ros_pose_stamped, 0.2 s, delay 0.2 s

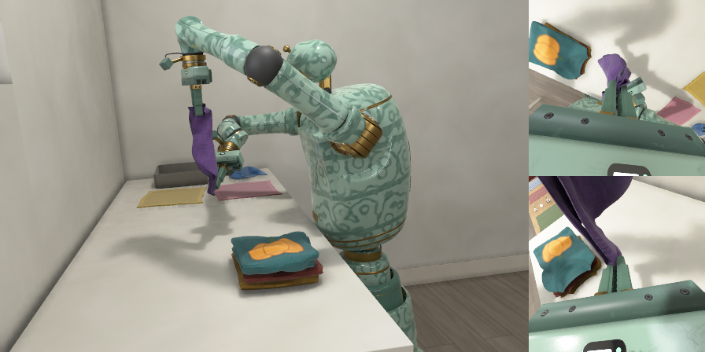R 474 62 979, 38 75 -55, 86 -50 -8, 4. L 503 80 1197, 0 1 -100, 30 -95 -1, 5. Base. Camera 506 1372 1282, -13 -97 -22, -99 15 -6
right_pose: {position: {x: 0.4736, y: 0.0620, z: 0.9791}, orientation: {x: -0.771, y: -0.423, z: -0.394, w: 0.267}}
right_gripper: {position: 0.0036}
left_pose: {position: {x: 0.5030, y: 0.0796, z: 1.1974}, orientation: {x: -0.988, y: -0.151, z: -0.001, w: 0.003}}
left_gripper: {position: 0.0048}
base: {forward: 0.0000, left: 0.0000, turn_left: 0.000}

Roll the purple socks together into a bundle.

right_gripper: {position: 0.0005}
left_pose: {position: {x: 0.4979, y: 0.0853, z: 1.1975}, orientation: {x: -0.958, y: -0.288, z: 0.000, w: 0.003}}
left_gripper: {position: 0.0001}
